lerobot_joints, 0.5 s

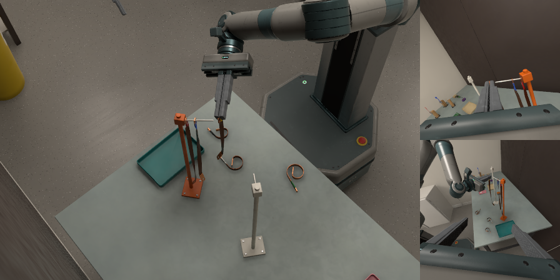R joints 79 40 -38 82 -66 97 -21, 652 -191 1304, -1 79 -61, 94 -20 -27, 128. L joints 126 12 -132 115 -122 109 124, 685 231 1261, 68 72 -17, 67 -70 -27, 2. Torso joints 774. Camera 1094 870 2474, -25 -43 -87, -82 57 -5
{"right_j1.pos": 78.8, "right_j2.pos": 39.8, "right_j3.pos": -37.8, "right_j4.pos": 82.0, "right_j5.pos": -65.9, "right_j6.pos": 96.7, "right_j7.pos": -20.7, "right_grip.pos": 100, "left_j1.pos": 125.5, "left_j2.pos": 11.6, "left_j3.pos": -132.3, "left_j4.pos": 114.6, "left_j5.pos": -121.8, "left_j6.pos": 109.3, "left_j7.pos": 124.4, "left_grip.pos": 1, "t1.pos": 773.6}

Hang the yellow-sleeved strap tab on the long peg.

{"right_j1.pos": 78.8, "right_j2.pos": 39.8, "right_j3.pos": -37.8, "right_j4.pos": 82.1, "right_j5.pos": -65.9, "right_j6.pos": 96.7, "right_j7.pos": -20.7, "right_grip.pos": 100, "left_j1.pos": 124.2, "left_j2.pos": 10.0, "left_j3.pos": -132.1, "left_j4.pos": 111.5, "left_j5.pos": -122.1, "left_j6.pos": 108.8, "left_j7.pos": 123.5, "left_grip.pos": 0, "t1.pos": 773.6}
